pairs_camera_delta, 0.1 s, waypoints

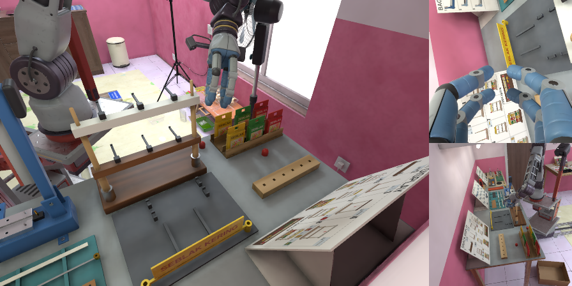R 9 -101 538, -11 99 -12, -18 10 98, 16, tips 18 -16 147, 18 16 146, -18 16 147, -18 -16 147. Base. Camera 572, 1 -77 -64

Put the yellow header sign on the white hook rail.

position x=-9 y=+88 z=-28 rotation rx=+17.2 ry=-6.6 rz=-4.7 grip=-1 thumb thumb_x=+0 thumb_y=+1 thumb_z=+0 index index_x=+0 index_y=+0 index_z=+0 middle middle_x=+0 middle_y=+0 middle_z=+0 ring ring_x=+0 ring_y=+0 ring_z=-1 | base forward=-1 left=+1 turn_left=-0.1
